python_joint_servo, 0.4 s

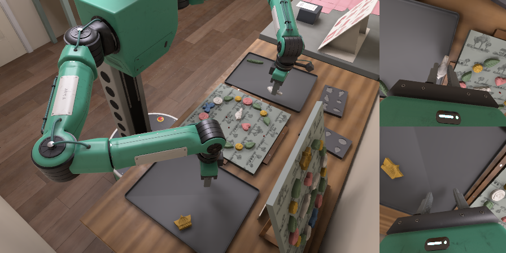R joints 82 53 -87 102 -95 88 12, 586 -289 63, 0 0 -100, -61 79 0, 54. L joints 97 42 -106 98 93 -78 60, 607 218 63, 0 0 -100, 8 -100 0, 23. Torso joints 610. Base. Camera 779 -651 810, -37 52 -77, 82 58 0
right.servo_j([1.437, 0.922, -1.512, 1.785, -1.662, 1.537, 0.202])
right.gripper.move(0.054)
left.servo_j([1.690, 0.732, -1.855, 1.710, 1.631, -1.356, 1.039])
left.gripper.move(0.023)
torso.move(0.610)
base.move(0.000, 0.000, 0.000)

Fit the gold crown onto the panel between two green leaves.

right.servo_j([1.448, 1.036, -1.537, 1.721, -1.649, 1.507, -0.153])
left.servo_j([1.670, 0.581, -1.818, 1.758, 1.614, -1.362, 0.656])
left.gripper.move(0.000)
torso.move(0.608)
